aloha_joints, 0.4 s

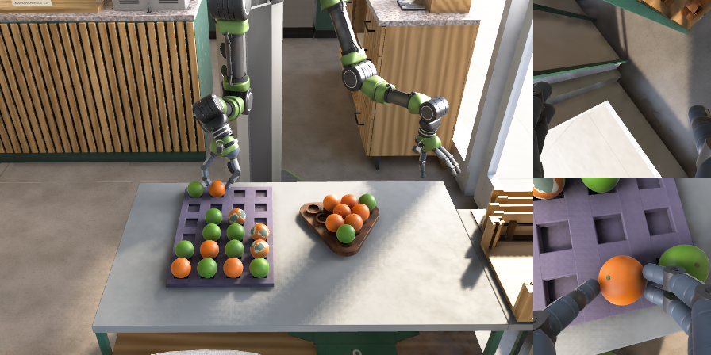R joints 51 -10 130 35 -94 82, 371 -496 809, 26 -45 -85, -70 -70 15, 41, tips 0 -29 145, 12 28 147, -12 28 147. L joints 0 25 72 0 -102 0, 687 221 704, 57 0 -82, -82 0 -57, 126, tips 0 75 145, 12 -74 147, -12 -74 147. Torso joints 510. Camera 1500 -1181 1781, -64 50 -59, 62 79 -1
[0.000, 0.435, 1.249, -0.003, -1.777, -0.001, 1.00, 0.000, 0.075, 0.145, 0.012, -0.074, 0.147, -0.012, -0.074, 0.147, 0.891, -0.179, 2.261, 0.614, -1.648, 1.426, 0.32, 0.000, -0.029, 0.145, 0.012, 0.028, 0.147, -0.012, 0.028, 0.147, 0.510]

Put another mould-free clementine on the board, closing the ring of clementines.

[0.000, 0.435, 1.249, -0.003, -1.777, -0.001, 1.00, 0.000, 0.075, 0.145, 0.012, -0.074, 0.147, -0.012, -0.074, 0.147, 0.831, -0.119, 2.291, 0.620, -1.682, 1.585, 0.20, 0.000, -0.023, 0.144, 0.012, 0.023, 0.146, -0.012, 0.022, 0.145, 0.510]
